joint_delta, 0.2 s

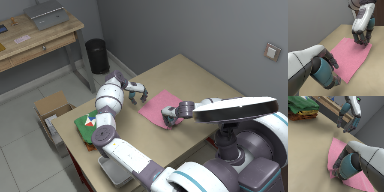R joints 53 49 -43 131 21 -87 59, 609 -185 38, 4 -1 -100, 100 -5 4, 0, tips 20 46 153, 25 65 155, 5 62 154. L joints 104 9 -79 53 111 -73 -70, 828 -139 103, -1 -4 -100, 29 96 -5, 29, tips 21 -33 153, 30 -83 154, 6 -83 154. Torso joints 439. Base. Camera -140 536 1307, 57 -42 -70, -63 -77 -5

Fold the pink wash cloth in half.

R496506502504504506498500t504529488i504478491m501492496 L498495501494500497493501t500500500i500500500m500499500 B500500500
